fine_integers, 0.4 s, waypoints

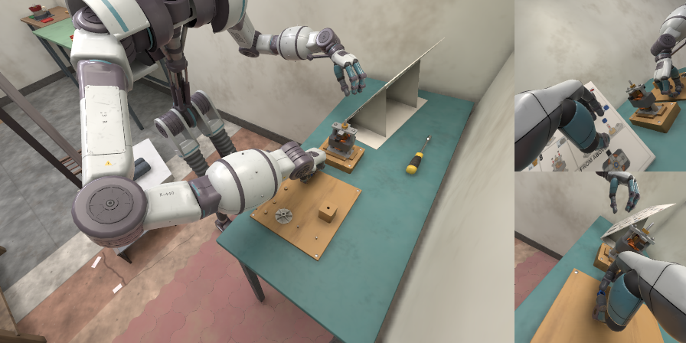R 535 42 809, 0 8 -100, 9 99 8, 2, tips 25 41 132, 27 72 135, 9 55 85. L 498 394 958, 53 -31 -79, -67 41 -61, 40, tips 21 -28 153, 30 -88 154, 6 -89 154. Base. Camera 802 -479 1524, -48 45 -76, 78 62 -12
53459,4181,80945,-1383,-31333,-1326,193,2453,4084,13231,2748,7155,13481,863,5480,8512,49826,39396,95763,-13257,23503,-8009,4024,2118,-2765,15320,2996,-8794,15444,572,-8863,15441,0,0,0

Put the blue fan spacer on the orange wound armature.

53448,4273,82511,-1381,-31414,-1351,0,2525,4532,13061,2820,6704,13288,864,5487,7950,49834,39422,95748,-13258,23503,-8008,4019,2144,-2767,15326,2993,-8797,15447,568,-8882,15448,-1,0,0
